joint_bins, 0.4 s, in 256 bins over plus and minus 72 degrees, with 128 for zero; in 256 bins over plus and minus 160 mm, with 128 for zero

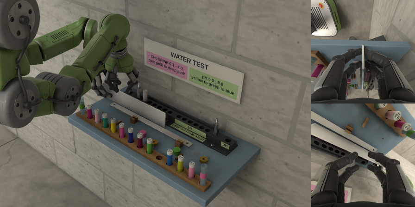R joints -18 -10 63 56 147 113 38, 549 -25 114, 24 16 -96, -55 83 -1, 22, tips 19 -19 146, 18 19 147, -18 19 146, -18 -18 147. L joints -2 16 25 54 164 115 -34, 576 87 25, 0 -37 -93, 100 0 0, 0, tips 18 6 146, 18 -8 146, -18 -7 146, -18 7 146. Torso joints 794. Base. Camera -230 -861 770, 63 56 -54, 66 -75 1

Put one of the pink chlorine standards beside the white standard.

118 96 130 159 131 120 140 46 128 128 128 128 128 128 128 128 128 128 127 128 128 128 128 128 128 128 128 0 128 128 128 128 128 128 128 128 128 128 128 128 128 128 128 128
